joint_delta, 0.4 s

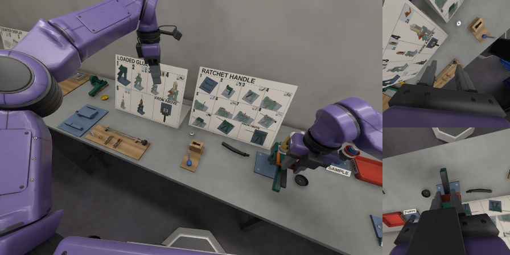R joints 143 79 51 134 68 115 32, 359 -282 181, 0 0 -100, 30 95 0, 23. L joints 126 17 57 52 88 119 -91, 614 181 312, 0 0 -100, -97 -23 0, 46. Torso joints 655. Base. Camera 127 7 607, 65 6 -76, 9 -100 0

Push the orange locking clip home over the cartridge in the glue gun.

R496501497499497495500477 B500500500
